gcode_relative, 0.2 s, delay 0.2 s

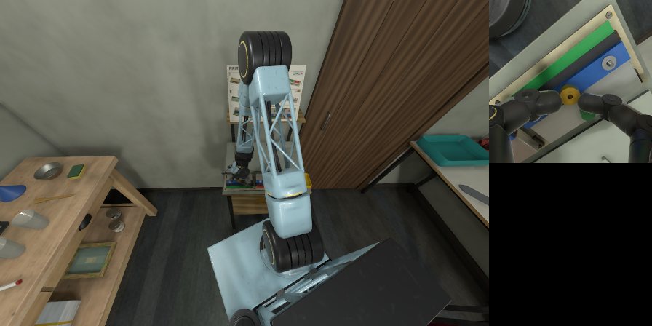R 538 -47 46, 10 6 -99, 89 44 11, 17, tips 0 -22 157, 30 117 163, 0 18 160, -30 116 163. Camera 9 171 935, 57 -27 -78, -43 -90 0

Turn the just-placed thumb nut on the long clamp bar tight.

G91 G1 X-1.0 Y0.3 Z-0.6 A-0.4 B0.2 C-17.4 S0.9
M100 (thumb) 0.0 1.6 -0.6
M100 (index) 0.0 -3.4 2.5
M100 (middle) 0.0 -1.6 -1.7
M100 (ring) 0.0 -2.1 0.7
